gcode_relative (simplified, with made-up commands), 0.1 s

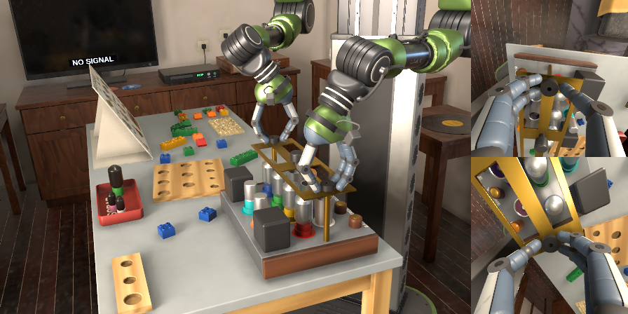R 263 -144 181, 1 0 -100, 45 -89 1, 24, tips 0 -21 145, 12 20 146, -12 20 147. L 458 67 179, -1 1 -100, 76 -65 -1, 27, tips 0 24 145, 12 -20 147, -12 -20 147. Base. Camera 1225 349 570, -78 -50 -38, -52 85 -6

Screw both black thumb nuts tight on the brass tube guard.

T1 G91 G1 X0.0 Y-0.1 Z-0.6 A-0.2 B0.0 C-6.3 S5.5
T1 M100 (thumb) 0.0 1.9 0.0
T1 M100 (index) 0.0 -2.2 0.0
T2 G91 G1 X-0.3 Y0.4 Z-0.1 A-0.1 B0.2 C-6.4 S24.8
T2 M100 (thumb) 0.0 -0.9 -0.2
